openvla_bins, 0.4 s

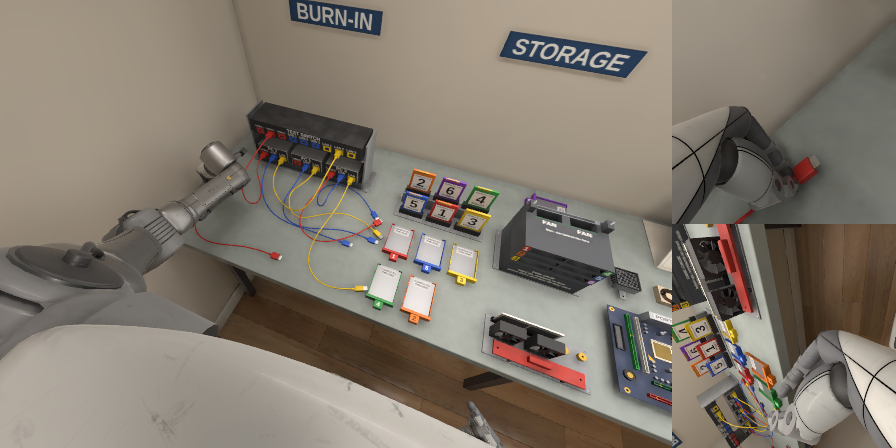R 275 375 551, -43 -87 23, 22 14 96, 9, tips 16 33 135, 16 68 135, 7 47 80, -11 44 71. L -411 -140 1006, 1 55 84, 81 48 -33, 0, tips 17 -43 134, 18 -59 136, 7 -47 79, -11 -44 71. Base. Head 22 55. Camera 756, 0 -57 -82

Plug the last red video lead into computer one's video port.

128 128 128 128 128 128 21 128 128 128 128 128 128 128 128 128 128 128 128 128 128 128 128 128 128 0 128 131 130 127 125 130 128 128 125 128 128 126 128 128 128 128 128
